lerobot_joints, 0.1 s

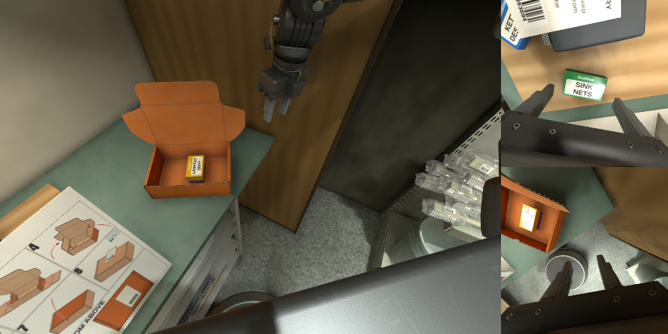R joints 122 25 -118 103 -64 22 -38, 543 -183 1028, 7 10 -99, 43 -90 -6, 43. L joints 134 89 -145 118 -80 -4 -38, 316 549 855, -1 0 -100, 41 -91 0, 103. Torso joints 700. Base. Camera 123 -17 1388, 59 -14 -80, -23 -97 0
{"right_j1.pos": 122.2, "right_j2.pos": 25.5, "right_j3.pos": -118.2, "right_j4.pos": 103.0, "right_j5.pos": -63.7, "right_j6.pos": 22.4, "right_j7.pos": -37.9, "right_grip.pos": 39, "left_j1.pos": 133.6, "left_j2.pos": 88.9, "left_j3.pos": -144.7, "left_j4.pos": 117.9, "left_j5.pos": -80.0, "left_j6.pos": -4.3, "left_j7.pos": -37.7, "left_grip.pos": 94, "t1.pos": 699.9, "forward.pos": 0.0, "left.pos": 0.0, "turn_left.pos": 0.0}

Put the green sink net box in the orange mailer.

{"right_j1.pos": 122.2, "right_j2.pos": 25.5, "right_j3.pos": -118.2, "right_j4.pos": 102.9, "right_j5.pos": -63.7, "right_j6.pos": 22.4, "right_j7.pos": -37.9, "right_grip.pos": 39, "left_j1.pos": 131.6, "left_j2.pos": 88.3, "left_j3.pos": -145.8, "left_j4.pos": 116.9, "left_j5.pos": -77.0, "left_j6.pos": -5.1, "left_j7.pos": -38.1, "left_grip.pos": 94, "t1.pos": 699.9, "forward.pos": 0.1, "left.pos": 0.0, "turn_left.pos": 0.0}
